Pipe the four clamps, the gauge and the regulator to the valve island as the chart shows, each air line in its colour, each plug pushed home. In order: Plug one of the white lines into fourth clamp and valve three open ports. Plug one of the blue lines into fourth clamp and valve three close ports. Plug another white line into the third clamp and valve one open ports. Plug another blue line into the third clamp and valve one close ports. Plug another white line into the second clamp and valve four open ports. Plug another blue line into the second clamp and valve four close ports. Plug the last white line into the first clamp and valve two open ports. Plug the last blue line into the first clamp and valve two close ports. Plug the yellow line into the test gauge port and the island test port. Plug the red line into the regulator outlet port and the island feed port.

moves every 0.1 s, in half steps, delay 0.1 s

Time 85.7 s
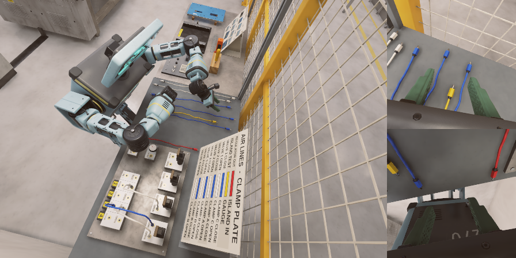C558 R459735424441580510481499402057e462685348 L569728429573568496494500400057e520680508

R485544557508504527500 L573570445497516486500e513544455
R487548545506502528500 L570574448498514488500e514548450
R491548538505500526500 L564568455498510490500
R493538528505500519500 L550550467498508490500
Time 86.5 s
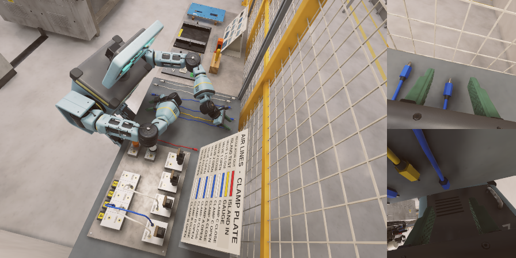C558 R455751442420557518478500402057e469707363 L591751412580558483479501402057e523696492

hold
R500512504499502498471 L496512500500502500471
R498524507 L493526498500504500500
R498530505500502500500 L494536500
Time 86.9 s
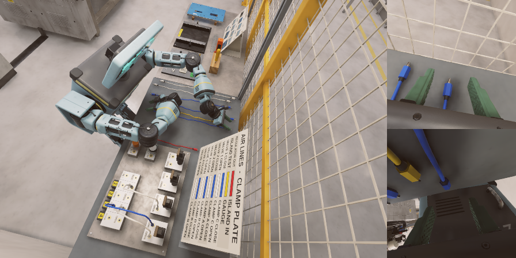C558 R455751442420557518478500402057e469708363 L591751412580557482478500402057e523697493

R499532503 L498534501500502500500
R500532500e500510504 L500532500
R500528500 L500526500
R500520500 L500522500
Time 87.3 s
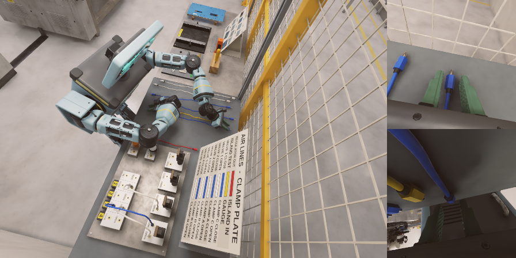C558 R455758443420557519477500403028e469711364 L591759412579557480476500403028e524701492

R500516500500500500472 L500516500500500500472
hold
hold
hold
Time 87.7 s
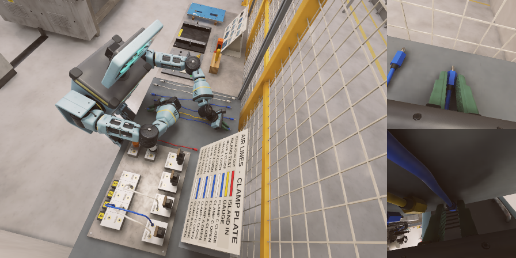C558 R455761444420557519477501403016e469712364 L590761412580557480476500403015e523702492

hold
hold
R498496490497498497500 L501496502501498504500
R496484482 L500482504501494504500
R494462477498496494500 L498458507502490506500
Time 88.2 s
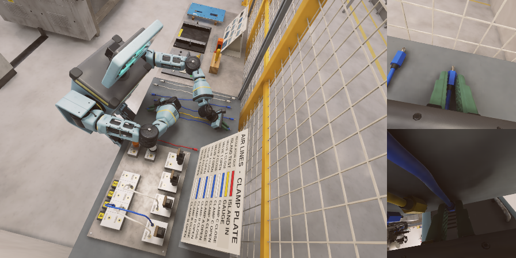C558 R455761444420557519477501403015e469712364 L590761412580557480476500403015e523702492

R493448469499494492500 L495442510501486508500
R492440454498492488500 L492432518502482512500
R490438438497490486500 L489430523502474516500e495454493
R492430409496486478500e486464469 L481424535500462523500e493446488
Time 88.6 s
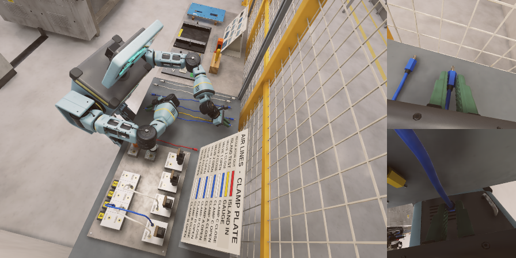C558 R453751436424563515481500402015e468704357 L589750415577562489486500401014e523696492

R494426385496482472500e455414412 L469420543498452530500
R495426365498480467500e435394398 L459418549496444536500e493474492
R495426361499476464500e417412398 L449420547493440539500e489454481
R503430364499474462500 L442426539489438538500
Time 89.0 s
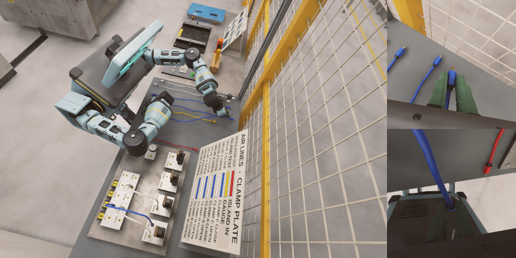C558 R451736413437578504493500400015e458687339 L584734423562577511519499402014e522687490

R511436368501474461500 L432428529483436536500
R522440370502474461500e395464417 L418438526479434536500
R534444372504474460500e385464425 L408440523474432533500e491466521
R541450380505474462500e392484438 L403446521471434530500e491464546
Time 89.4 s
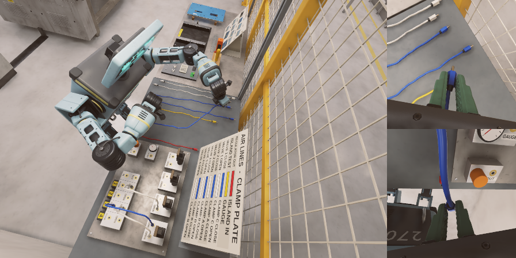C558 R452722385463593496512500401015e436677320 L569719431531592523560500420014e519678488

R543458392506474464500e408508447 L404454518470438524500e489466562
R542470412507478467500 L413468513471446519500e488470566
R539480432509482473500 L424480507474452516500
R537486446508484476500 L431486498474458512500
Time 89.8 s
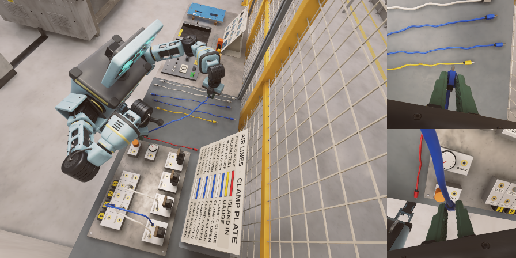C558 R459714364487599496527499404015e416677308 L552709434508599512587499450014e517670500

R534490453507486478500 L435490492477462508500
R525492465505488483500 L449492489483470506500
R517496477505492490500 L464494490487480505500
R510498488502496495500 L483498495492490503500
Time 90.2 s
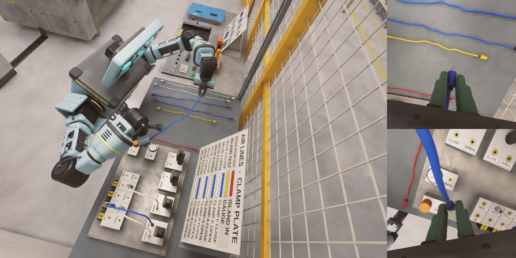C558 R466710352506600501539499408015e408681305 L536706434499600495598500479014e516670510

hold
hold
L500500500
hold
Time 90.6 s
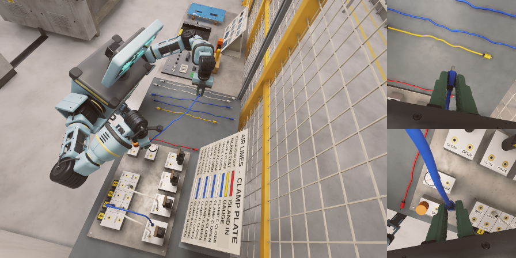C558 R468710350508600502540499409015e407682304 L534706434497600492599501483014e516671511

B499498494
B496495481
B493490465
B489486451
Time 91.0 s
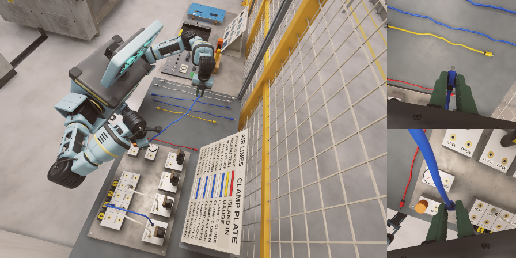C558 R465710348508600502538499408015e403682303 L533706430497600492598501481014e517671508

B487483440
B485481432
B484481429
B484481429
